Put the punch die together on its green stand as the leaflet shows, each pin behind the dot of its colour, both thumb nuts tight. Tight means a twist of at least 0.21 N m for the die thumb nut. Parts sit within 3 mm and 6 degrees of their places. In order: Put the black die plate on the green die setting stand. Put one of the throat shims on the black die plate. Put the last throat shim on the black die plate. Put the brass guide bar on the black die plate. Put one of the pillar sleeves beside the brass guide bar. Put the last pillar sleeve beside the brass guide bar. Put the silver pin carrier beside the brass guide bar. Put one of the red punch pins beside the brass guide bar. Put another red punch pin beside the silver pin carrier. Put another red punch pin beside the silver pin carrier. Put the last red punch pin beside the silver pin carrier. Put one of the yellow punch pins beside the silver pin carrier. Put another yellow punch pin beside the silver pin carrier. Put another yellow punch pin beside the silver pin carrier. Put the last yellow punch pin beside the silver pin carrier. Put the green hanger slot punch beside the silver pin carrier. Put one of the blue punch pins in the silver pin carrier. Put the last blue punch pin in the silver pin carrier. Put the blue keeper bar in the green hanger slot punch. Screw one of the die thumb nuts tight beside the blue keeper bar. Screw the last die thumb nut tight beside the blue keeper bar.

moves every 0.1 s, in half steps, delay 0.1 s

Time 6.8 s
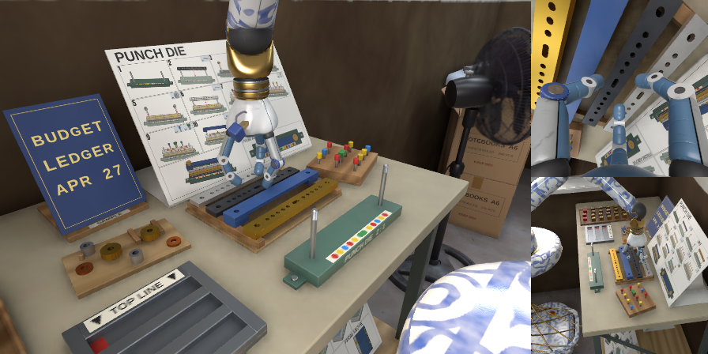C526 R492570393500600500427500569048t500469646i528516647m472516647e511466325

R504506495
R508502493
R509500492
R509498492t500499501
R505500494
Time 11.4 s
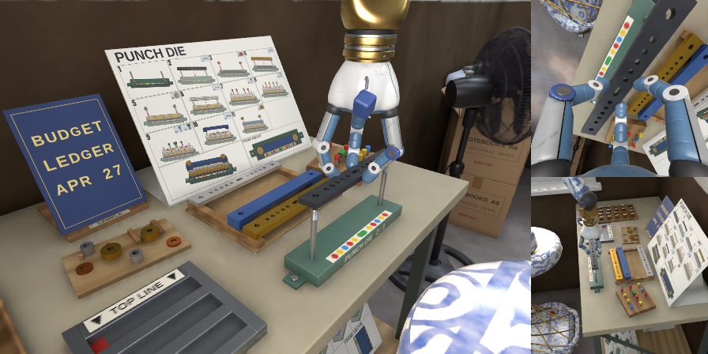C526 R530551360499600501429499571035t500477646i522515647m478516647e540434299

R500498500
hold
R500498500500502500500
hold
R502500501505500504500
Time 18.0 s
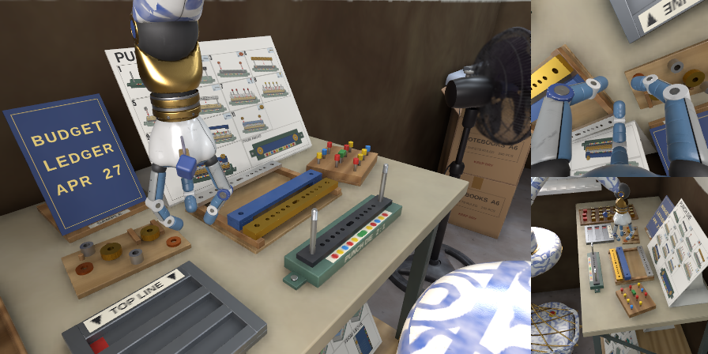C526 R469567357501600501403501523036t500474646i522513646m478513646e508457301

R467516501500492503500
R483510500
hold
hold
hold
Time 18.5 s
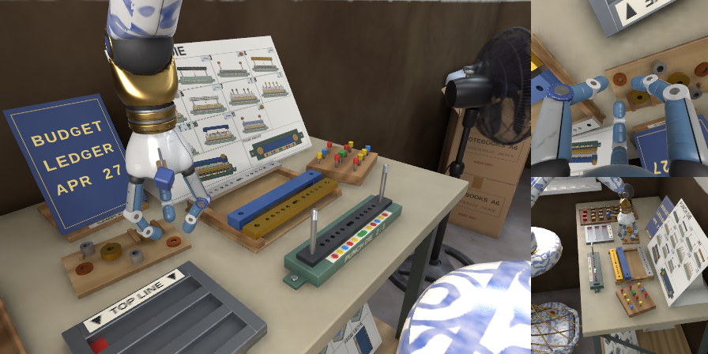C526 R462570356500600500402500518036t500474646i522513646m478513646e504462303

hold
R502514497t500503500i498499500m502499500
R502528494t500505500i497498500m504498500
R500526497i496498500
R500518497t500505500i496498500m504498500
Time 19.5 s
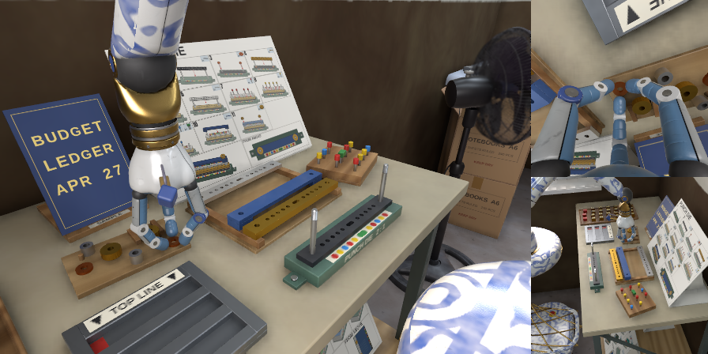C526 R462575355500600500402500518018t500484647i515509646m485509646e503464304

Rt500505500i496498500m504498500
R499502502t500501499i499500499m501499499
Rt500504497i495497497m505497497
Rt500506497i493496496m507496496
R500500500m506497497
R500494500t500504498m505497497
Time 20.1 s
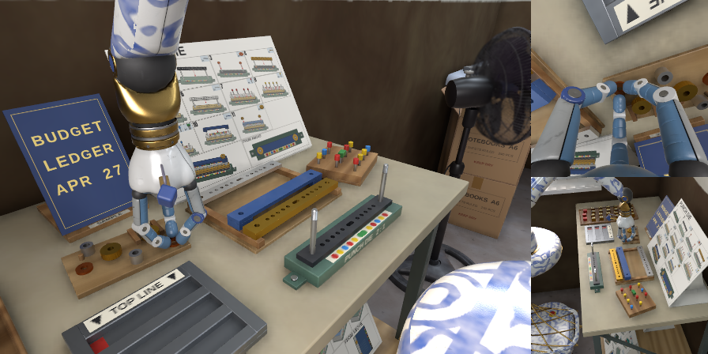C526 R462575356500600501402499518009t500488646i511506645m489506645e503464304

R503484500t500503498i493496496m506496496
R512470497500502500500t500504498m507496496
R525460493498506499500
R547454487498510499500
R566452482500512500500e541446471
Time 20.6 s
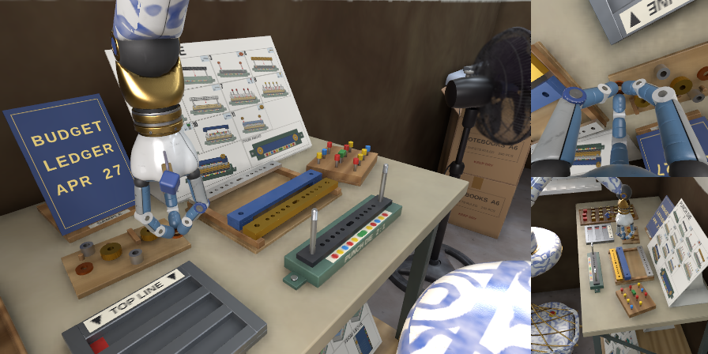C526 R465570355500600500402500520008t500489645i511506645m489506645e506460302

R580452480500516500500
R587454477500518497500
R591456478500520497500
R593458475498520499500
R593462475498520499500
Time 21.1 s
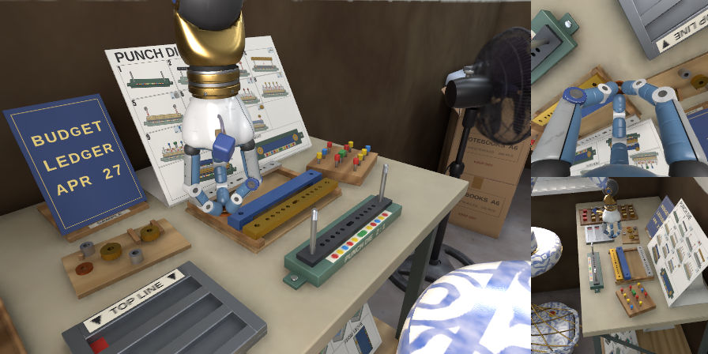C526 R486557350499600501406499534008t500489645i511506645m489506645e521444295

R592468476500518497500
R583478479500516497500
R569486481500512497500e550476487
R550496487500508497500e530486490
R532504491500506497500
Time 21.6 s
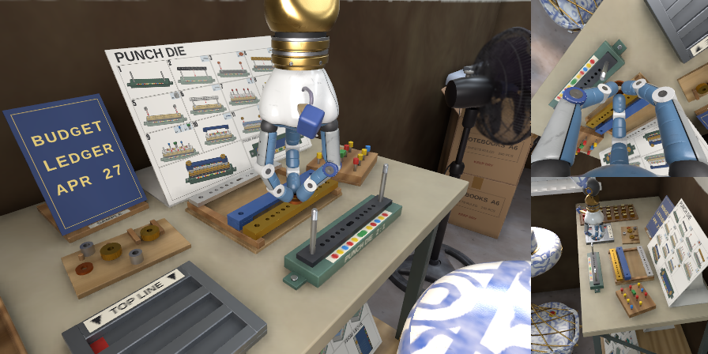C526 R509550344499600501413499548008t500489645i511506645m489506645e540433291

R518506496
hold
hold
hold
hold
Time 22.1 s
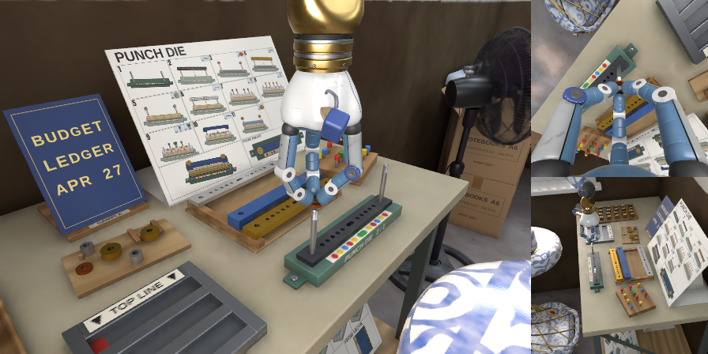C526 R513551343500600501414500551007t500489645i511505645m490506645e542432291

hold
R500504500
R500508500
R501508498
R501506498
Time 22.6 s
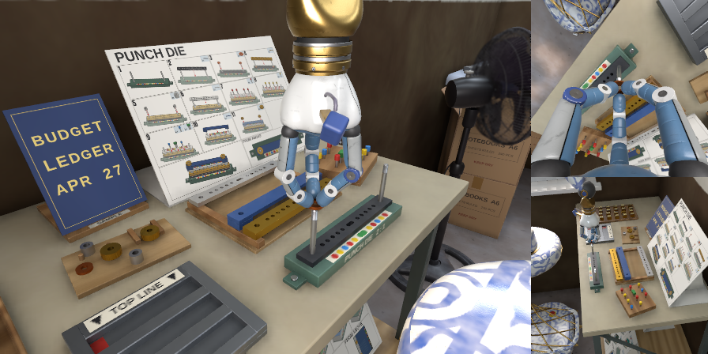C526 R513552343500600501414500551007t500489645i511505645m490506645e541433291

R500506500
R500506500
R500508500
R502510501
R502512501
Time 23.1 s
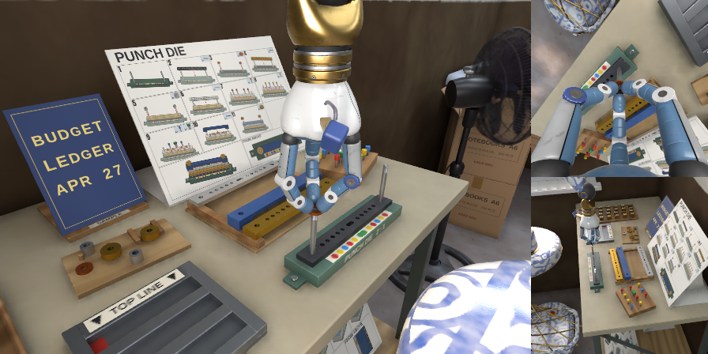C526 R513554343500600501414500551007t500489645i511506645m489505645e539433291

R500512500
R500510500
R500510500
R500508500
R500500500
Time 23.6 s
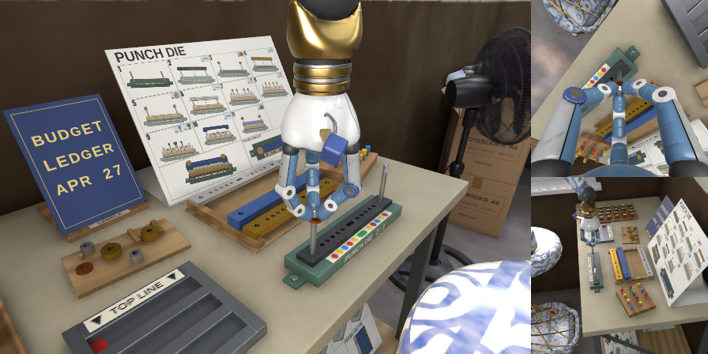C526 R513557343500600501414500551008t500489646i511506645m489505645e537434292

hold
hold
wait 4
R499500502
R498500503
hold
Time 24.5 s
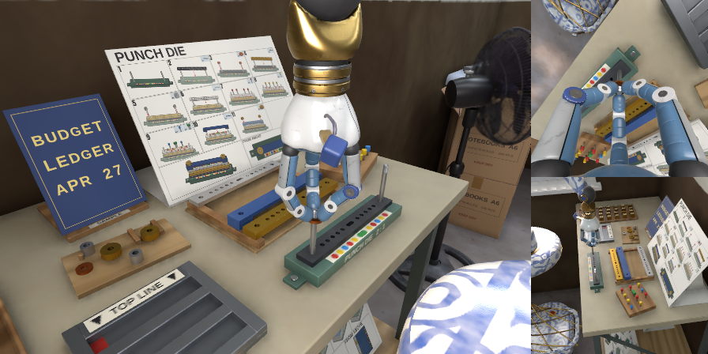C526 R513557343500600501414500551008t500489646i511506645m489505645e537434292

R498500503
R497500500
hold
R498500499
R501502498
R503502500
R503500502
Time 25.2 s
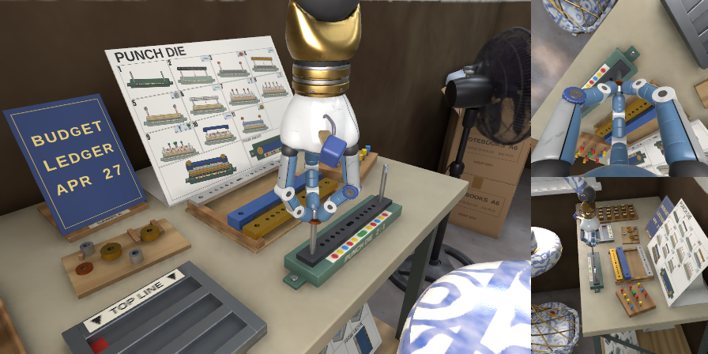C526 R513557343500600501414500551008t500488646i511505645m489505645e537434292

R500500503
hold
R499502502
hold
R500502500
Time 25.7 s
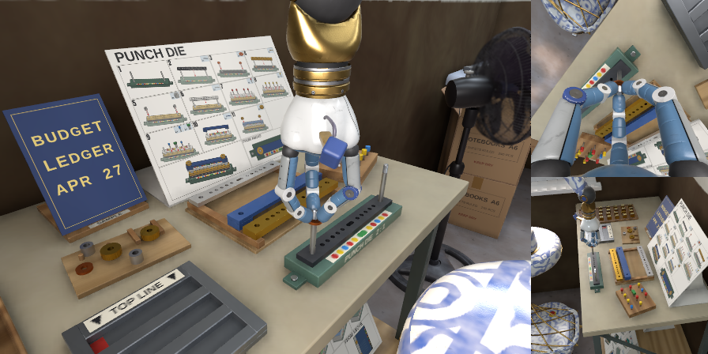C526 R513557343500600501414500551008t500489646i511506645m490505645e537434293

R500504500
hold
hold
R500504500
R500516500
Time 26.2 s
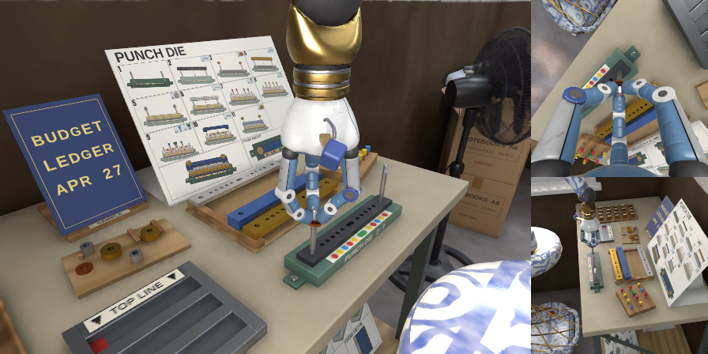C526 R513558343500600501414500551008t500489646i511506645m490505645e536435293

R500530500
R500540500
R500544500
R500536500
R500524500
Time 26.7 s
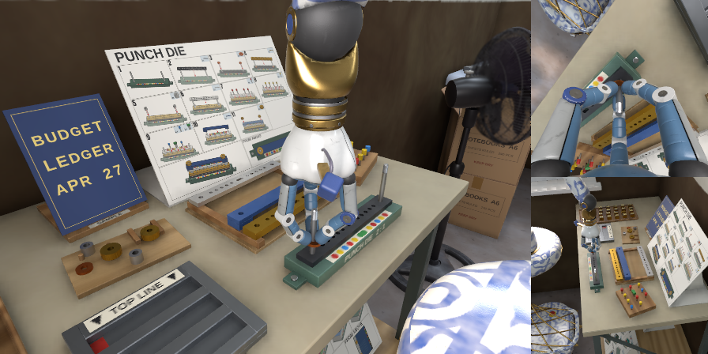C526 R513567343500600501414500551008t500489646i511506645m490505645e530438296

R500514500
R499510502
R499506502499500502500
hold
hold
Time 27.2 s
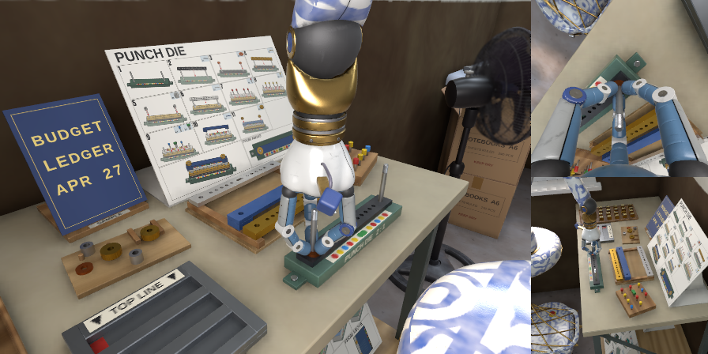C526 R513570343500600500414500551008t500489646i511506645m490505645e528440299

hold
Rt500504498i494497497m505498497
R500498500502500501500t500499499i499500499m500501499
Rt500492500i505504501m494504501
R500498500t500491501i507505502m492506502
R500486500t500492501i507505502
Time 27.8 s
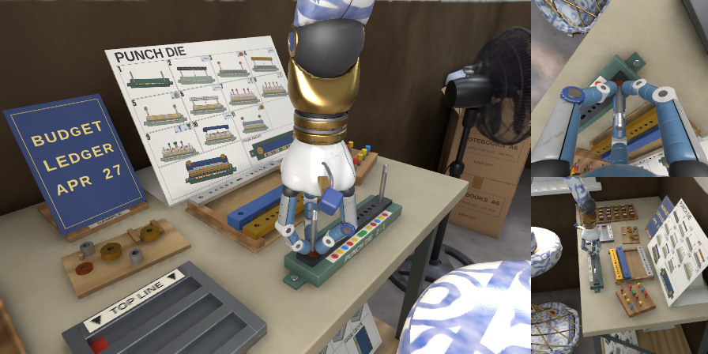C526 R513570343499600501414499551010t500486645i511506645m489506644e528439299

R500472500
R501452498i502501500
R500434500
R497414500500500500500
R490406500e569470467
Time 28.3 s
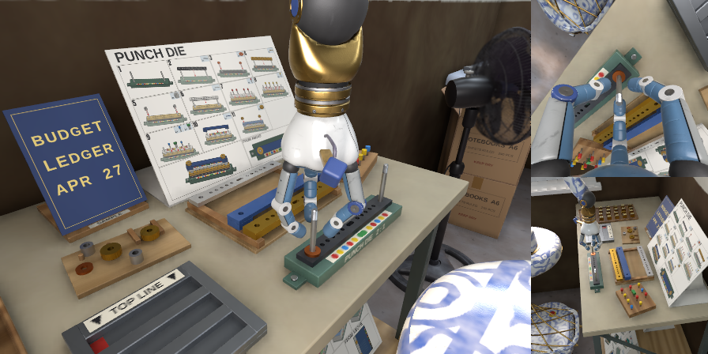C526 R513560343499600501414498551027t500478646i518511647m482511646e536435294

R457434501500502500500e518492476
R416476500500504497500
R393506500500506497500
R388518499500506500500
R394524498499506502500
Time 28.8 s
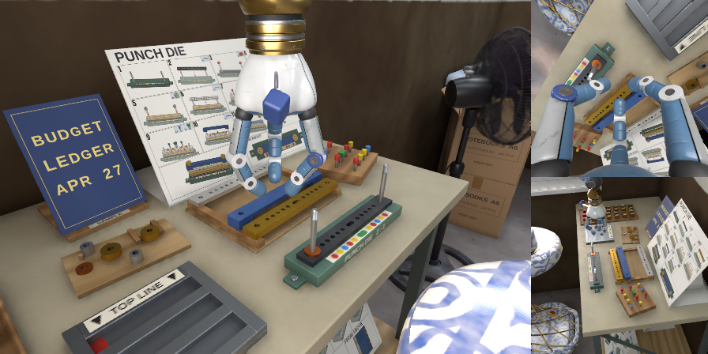C526 R498547343500600501415499553027t500478646i518511646m482511646e535435288

R391530499499506502500
R393532500499506502500
R393534500500508503500
R393536500500508503500
R394538498500506503500
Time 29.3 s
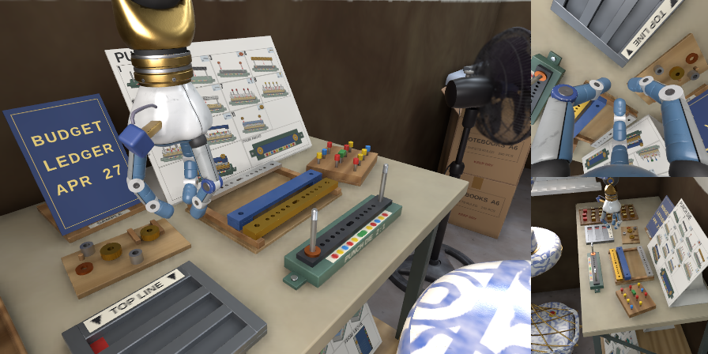C526 R469554342500600500418500558027t500478646i518511646m482511646e514449289

R396542500500506503500e437574508
R400542500500506503500
R411542499500504503500
R427538501500504503500
R450530500
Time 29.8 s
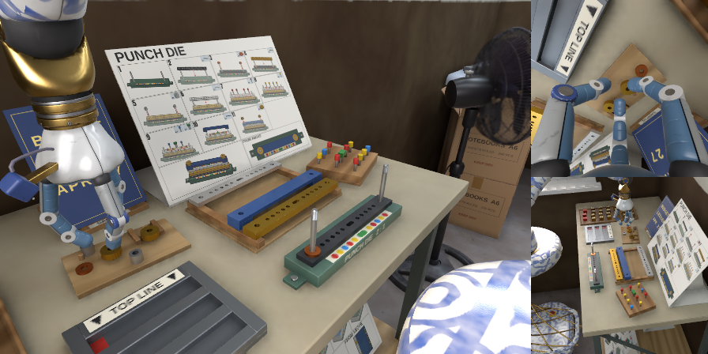C526 R442565341501600500422501562027t500478646i518511646m482511646e498469292

R469524502500502503500
R484514501
hold
hold
hold
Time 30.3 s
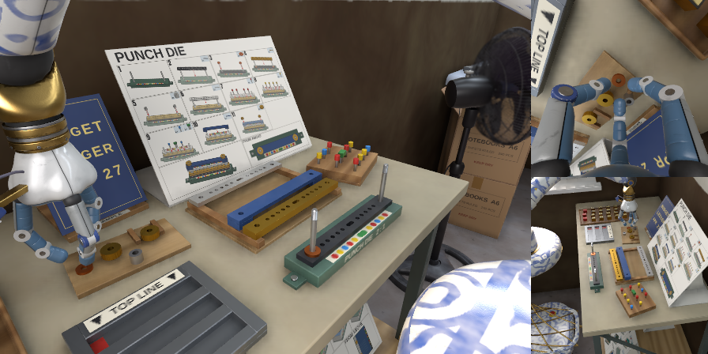C526 R435570341500600500423500563027t500478646i518511646m482511646e494476294

hold
R500504500
R502508501
R502512501
R500512500
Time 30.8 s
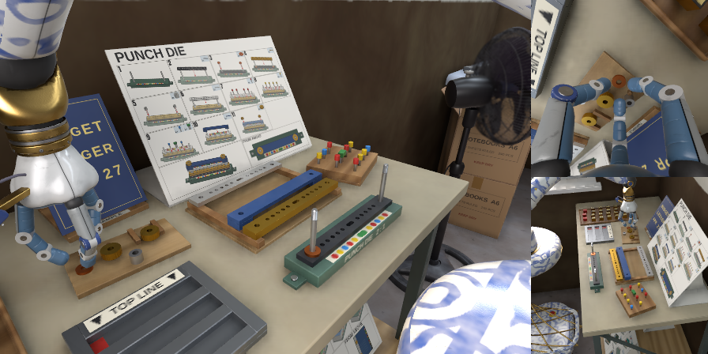C526 R435572341500600500423500563027t500478646i518511646m482511646e494477294

R500512500
R500510500
R502510501
R500510500
R500508500
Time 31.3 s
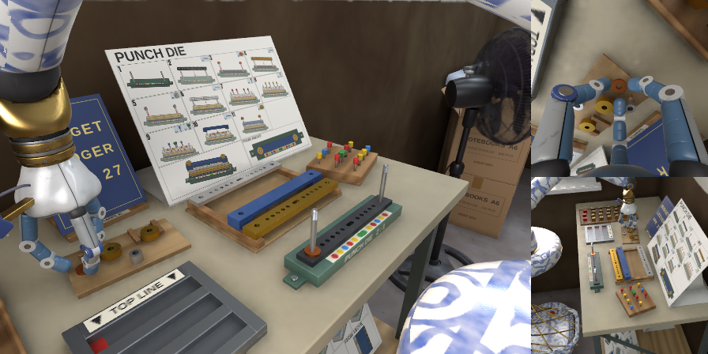C526 R435575341500600500423500563027t500478646i518511646m482511646e493478295

R500504500
hold
hold
R500500500498500499500t500504500i496498500m504497500
hold
Rt500504500i496498500
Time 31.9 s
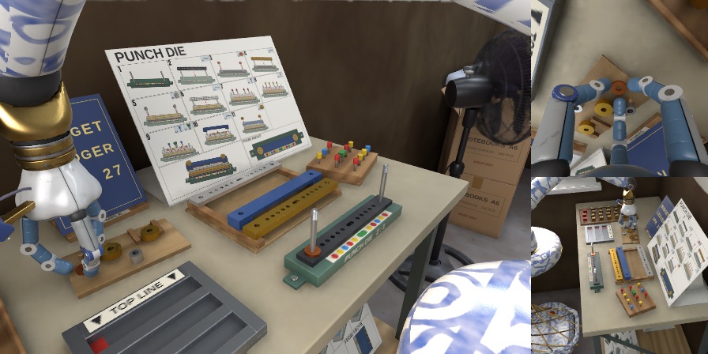C526 R435576341500600500423500563023t500480646i517510647m483510647e493479295

Rt500504500i496498500m504497500
Rt500504500i496497500m504498500
Rt500504500i496497500m504498500
R503502500502500501500t500499500i499499500m505498500
Rt500502499i497498498m503498498
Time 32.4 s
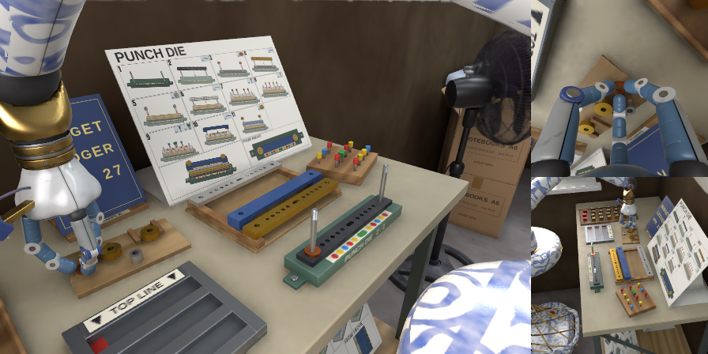C526 R435575341500600500423500563014t500485647i513508647m488507647e493479295

R502502501500500500500t500505498i492495496m507496496
Rt500506498m506496496
R500502500
Rt500504498i493496496m506497496
R500502500i492495496m507496496
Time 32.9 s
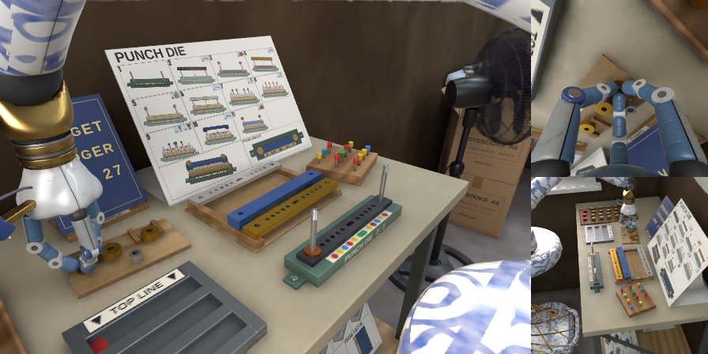C526 R435575341500600500423500563008t500488645i511506646m491505645e493478295

R500494500t500505498m508496496
R502484501
R512468504
R527456507
R552454514e526450489
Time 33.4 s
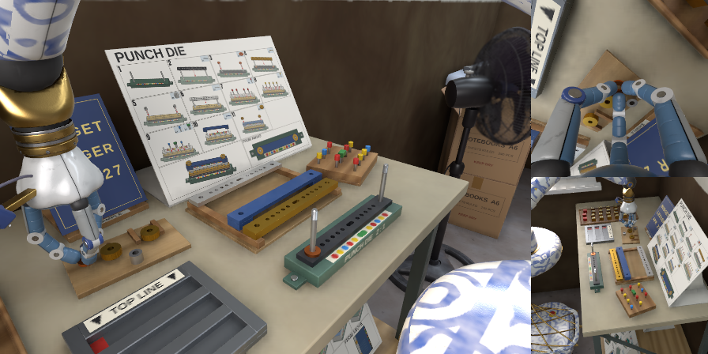C526 R437571342500600500423500563007t500488646i510506646m491505646e494476295

R574456520e534440491
R593458526e541436498
R600462530e543438502
R602466531
R602468531
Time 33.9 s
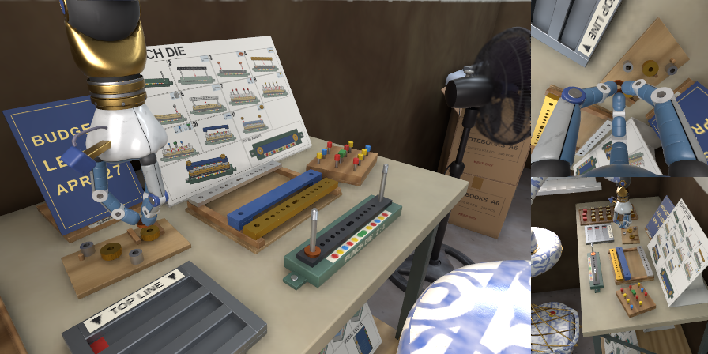C526 R458560349499600500423499563007t500488646i510506646m491505646e504460293

R606472532
R606474532500502497500
R603476532
R605476533e544468511
R605478533
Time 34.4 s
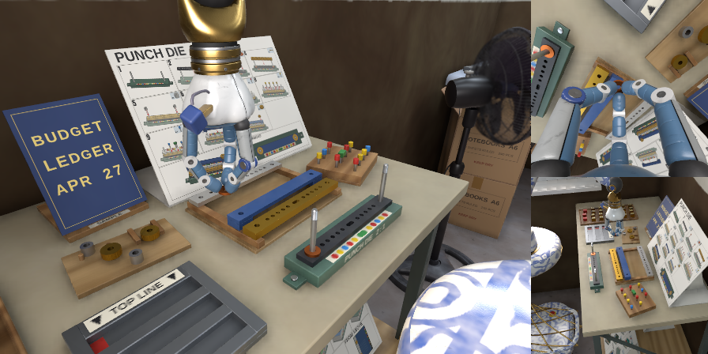C526 R486553357499600500423499564007t500488646i510506646m491505646e518446297

R606482532
R606484532
R606484532
R605488533
R605492533e532490521
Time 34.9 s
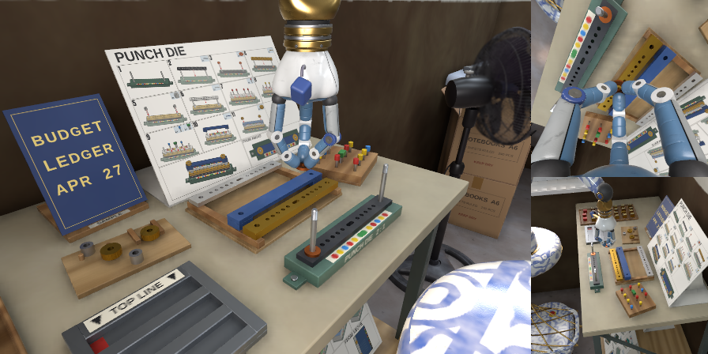C526 R514548366499600500423499564007t500488646i511506646m491505646e531439301

R606496532e528494523
R605498530e524496528
R591504528500502500500
R572512524
R552516517
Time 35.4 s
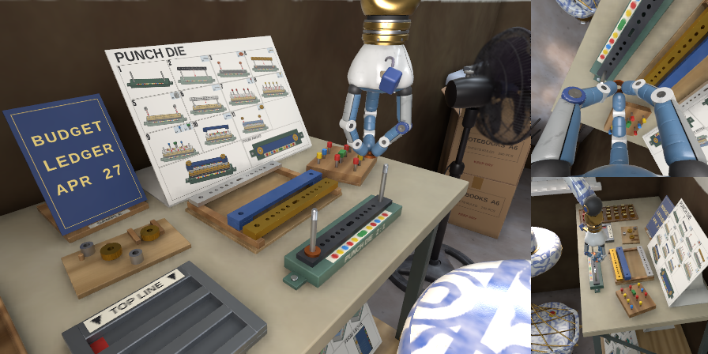C526 R540548375499600500424499565007t500488646i511506646m491505646e539437308

R533516509
R515510504
hold
hold
R500498500501500498500
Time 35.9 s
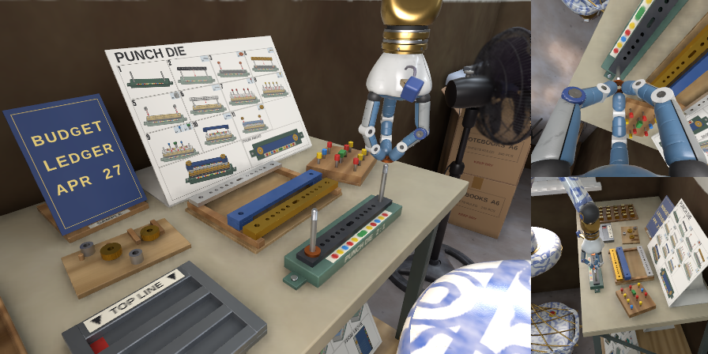C526 R547551376499600500424499565007t500488646i511506646m491505646e540438313

hold
hold
R500502500
R500506503
R500508503
R502508501
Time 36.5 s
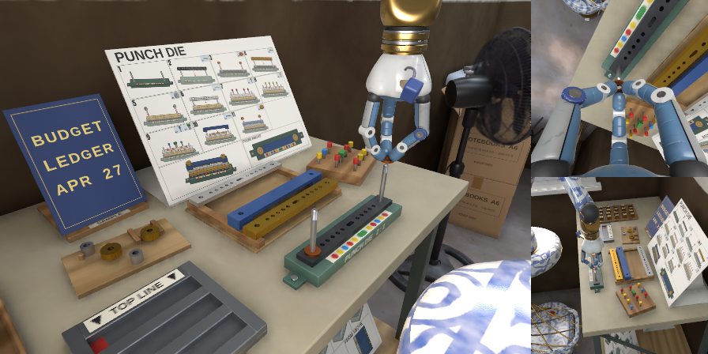C526 R547551377500600501424499565007t500488646i511506646m491505646e539438313

R501506498
R500506500
R500508500
R500508500
R500510500
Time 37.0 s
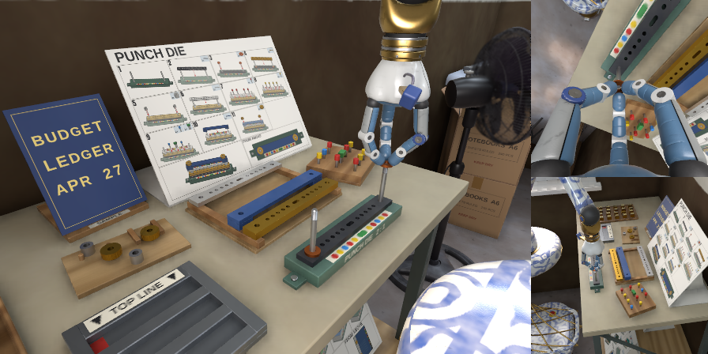C526 R547553377500600501424499565007t500488646i511506646m491505646e539439314

R500510500
R500510500
R500510500
R500512500
R500510500
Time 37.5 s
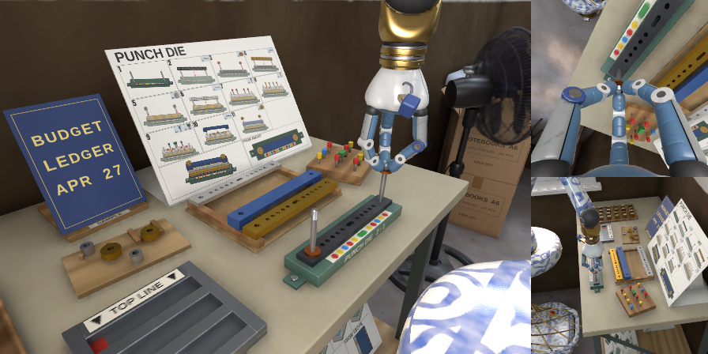C526 R547556377500600501424499565007t500488646i511506646m491504646e538440316

R500500500
hold
hold
hold
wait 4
R502500501
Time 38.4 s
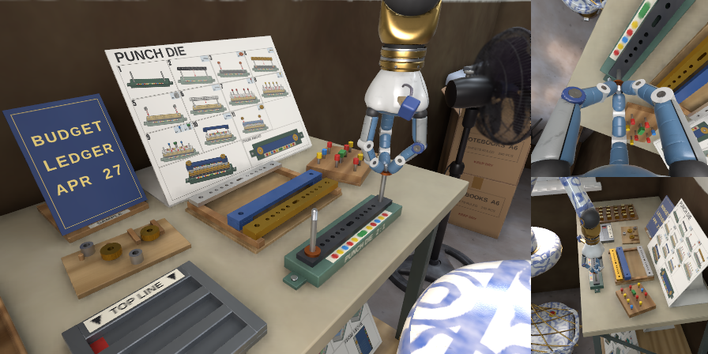C526 R547556377500600501424499565007t500488646i511506646m491504646e538440316

hold
hold
hold
R499502502
R496502502
R497502500
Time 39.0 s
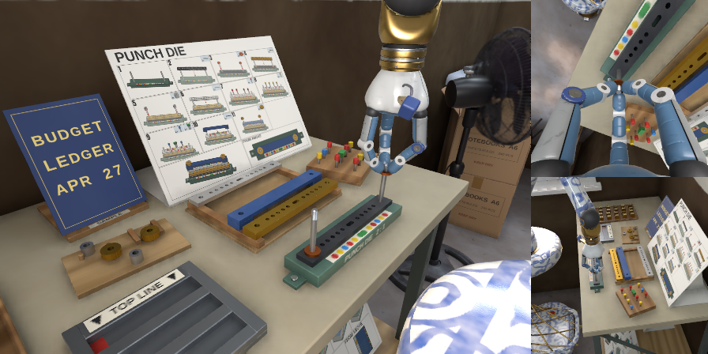C526 R547556377500600501424499565007t500488646i511506646m491504645e538440316

R498502499
R500500497
R501500498
R503500500
R502502501t500504498i493497496m506497497
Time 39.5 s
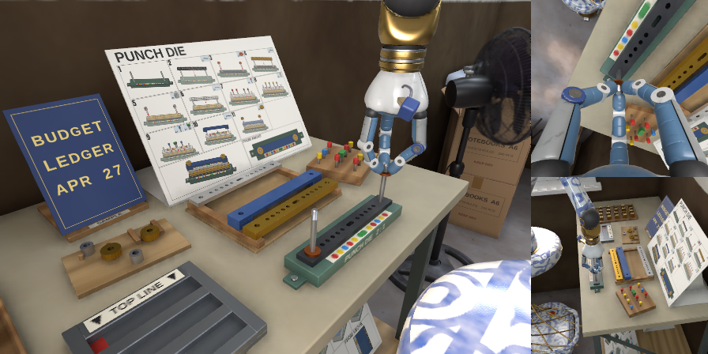C526 R547557377500600501424499565007t500488646i511506646m491505646e538440316

R500504500
R499506502
hold
R500502500
hold
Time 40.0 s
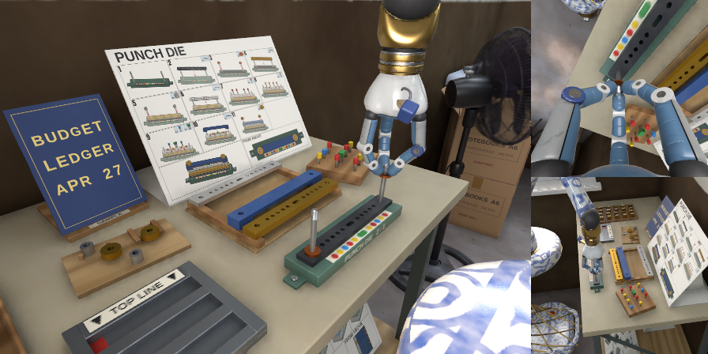C526 R547558377500600501424499565007t500487646i510506646m491504646e538440317

hold
R500516500t500505498i493496496m507497496
R500532500t500505497i492496495
R500542500
R500544500
R500534500
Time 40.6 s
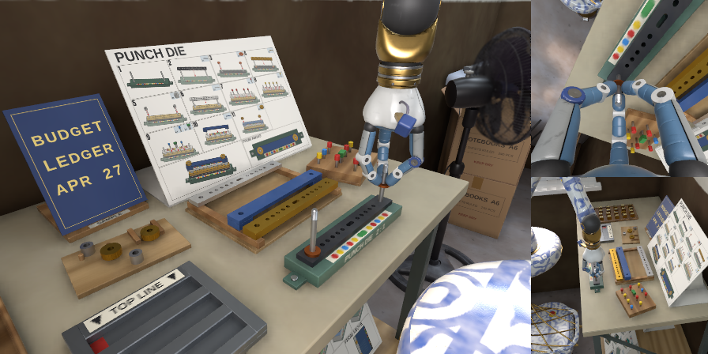C526 R547564377500600501424500565007t500487646i511506646m491504646e536443320

R500522500
R500514500
R500510500
R500506500
hold
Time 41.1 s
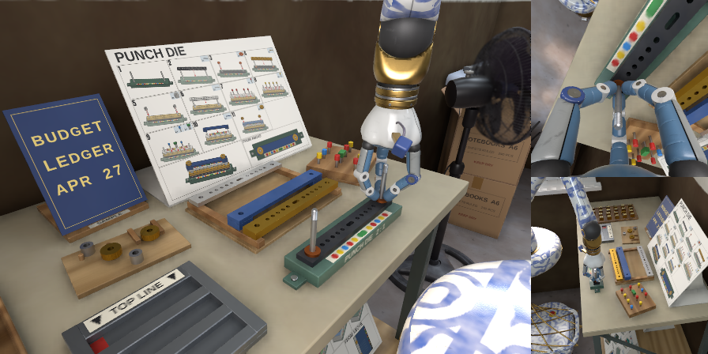C526 R547570377500600501424500565007t500487645i510506646m491504646e535445324

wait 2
Rt500496500i501501499m498502499
R500498500500500503500t500480502i518510502m481512502
Rt500471502i529517502m472517502
R500488500500500500500t500472501i527516501m472517501
R500476500t500483499i517510499
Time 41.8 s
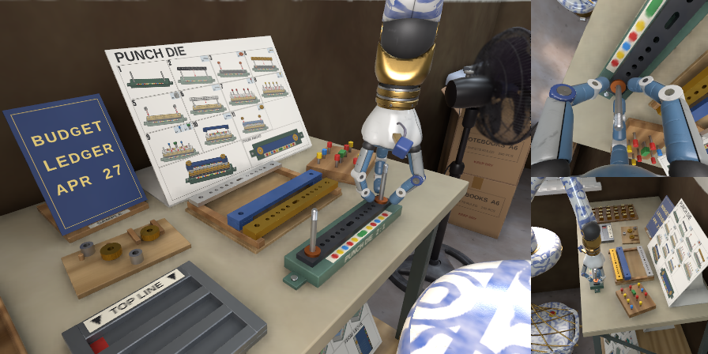C526 R547570377499600501424498565040t500470647i524514647m477513647e536445324

R500458500t500492499
R496448499
R476450499m499500500
R451464499500502500500e482494467
R428488496498504499500
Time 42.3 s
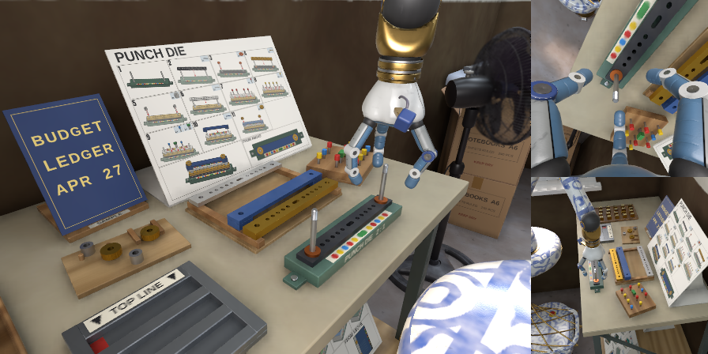C526 R545559377499600501424498565078t500453646i540523646m460524647e538441317

R415512494498504499500
R411524496498504499500
R414528496500504500500
R424528496500504500500
R436528495500504500500
